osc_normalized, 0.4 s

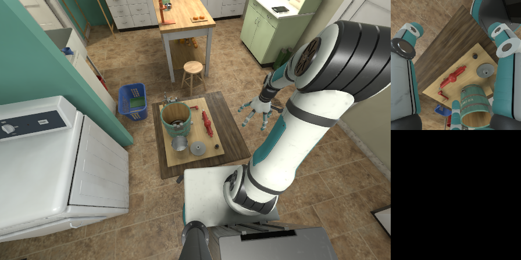R 460 -191 377, 0 0 -100, 1 100 0, 156, tips 0 -86 147, 81 -27 147, 50 69 147, -50 69 147, -81 -27 147. Base. Camera 9 180 1039, 50 -4 -86, -8 -100 0

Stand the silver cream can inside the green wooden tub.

[-0.053, 0.520, -0.117, -0.005, -0.009, -0.072, -0.73, 0.000, 0.036, 0.008, -0.057, 0.020, 0.009, -0.040, -0.049, 0.009, 0.040, -0.049, 0.009, 0.057, 0.020, 0.008, 0.000, 0.000, 0.000]
